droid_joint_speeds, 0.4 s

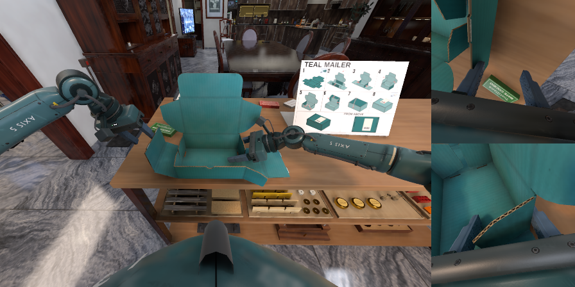R joints 74 50 -91 99 -51 31 -63, 499 -64 838, 20 85 -48, 98 -21 3, 75. L joints 71 61 -58 110 -95 85 -132, 482 243 915, 28 -26 -92, 0 96 -27, 59. Torso joints 289. Base. Head 0 42. Camera 111 1 1224, 75 0 -67, 0 -100 0

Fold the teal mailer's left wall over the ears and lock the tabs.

[-0.01, 0.00, 0.00, -0.01, 0.00, -0.01, -0.01, 0.32, 0.09, -0.36, -0.07, 0.17, -0.36, -0.09, 0.53, 0.46, 0.005, 0.000, 0.000, 0.000, 0.00, 0.00]
